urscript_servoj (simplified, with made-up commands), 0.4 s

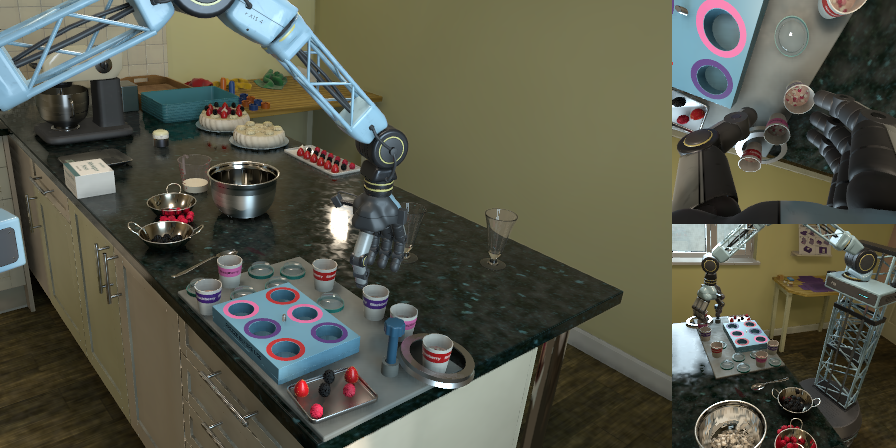R joints 24 58 -2 77 4 44 -37, 791 -345 149, 2 0 -100, 99 15 2, 73, tips 0 -49 176, 30 47 178, 0 47 178, -30 47 178. Torso joints 763. Camera -228 -998 782, 73 55 -41, 61 -79 5
servoj([0.4186, 1.0120, -0.0426, 1.3456, 0.0637, 0.7627, -0.6388])
rq_move(133)
set_thumb([0.000, -0.049, 0.176])
set_index([0.030, 0.047, 0.178])
set_middle([0.000, 0.047, 0.178])
set_ring([-0.030, 0.047, 0.178])
set_torso([0.763])

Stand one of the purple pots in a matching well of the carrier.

servoj([0.3769, 1.0570, -0.0676, 1.2997, 0.0984, 0.7543, -0.5182])
rq_move(132)
